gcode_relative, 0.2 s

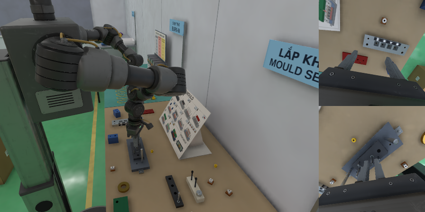R 329 6 87, 0 0 -100, -66 -75 0, 16. L 454 347 141, 0 0 -100, -98 19 0, 80. Base. Camera 81 -771 728, 39 80 -46, 90 -44 0

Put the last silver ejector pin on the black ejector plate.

T1 G91 G1 X0.9 Y-6.8 Z24.2 A0.0 B-0.4 C-1.0 S15.7
T2 G91 G1 X18.4 Y17.4 Z-2.5 A0.0 B0.1 C18.1 S70.0
